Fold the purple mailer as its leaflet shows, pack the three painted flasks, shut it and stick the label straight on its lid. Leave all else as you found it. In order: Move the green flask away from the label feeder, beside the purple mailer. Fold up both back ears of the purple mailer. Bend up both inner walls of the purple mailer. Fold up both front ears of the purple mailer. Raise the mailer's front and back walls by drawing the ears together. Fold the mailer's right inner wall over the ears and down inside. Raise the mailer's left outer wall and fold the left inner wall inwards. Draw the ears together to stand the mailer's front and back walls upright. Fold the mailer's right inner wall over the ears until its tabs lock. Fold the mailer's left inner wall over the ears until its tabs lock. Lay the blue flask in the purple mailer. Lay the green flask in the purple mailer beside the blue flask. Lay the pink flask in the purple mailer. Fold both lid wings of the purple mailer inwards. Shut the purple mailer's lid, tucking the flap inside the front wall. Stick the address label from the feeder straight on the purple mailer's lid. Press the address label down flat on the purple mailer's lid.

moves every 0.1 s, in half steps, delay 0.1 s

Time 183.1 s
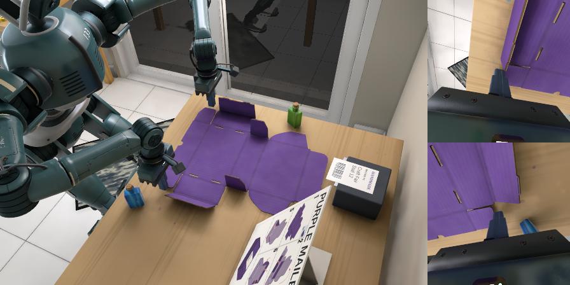C548 R445709395500600500462500408000e387642349 L478710477500600500462500408000e467637548

R502522506 L498522494
R506508515502500499500 L494508485e505498485
R505490513505500496500 L494490485494500502500e500492496
R505478513512498493500 L495478487487500505500
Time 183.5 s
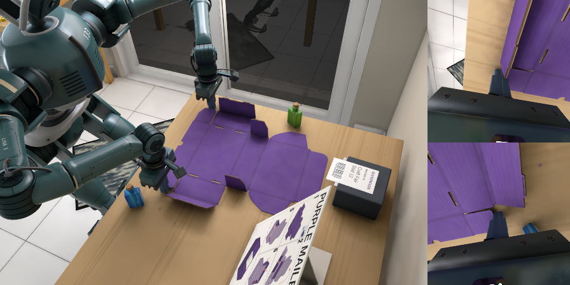C548 R445713396500600500462500408000e387644349 L478714476500600500462500407000e468639547

R507472517519498492500 L492474486481500508500
R508474519522500491500e479494491 L491474482478500509500
R509478522524500490500 L490478476476500510500
R511480528526500489500 L489480472474502511500
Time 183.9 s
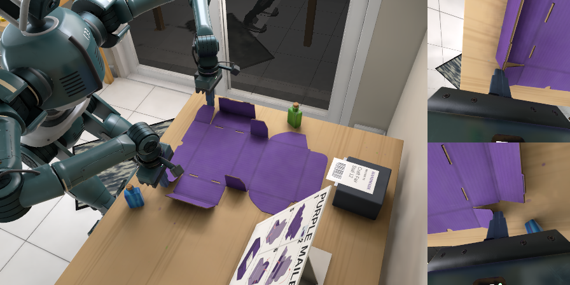C548 R446707398505599513463514408000e383643347 L477708474495599487463486408000e466639552

R512482530528500489500 L486482471472502511500
R512488530526500489500 L486486471474500511500
R512488530517500493500 L488486470483500507500
R514492535 L486492467
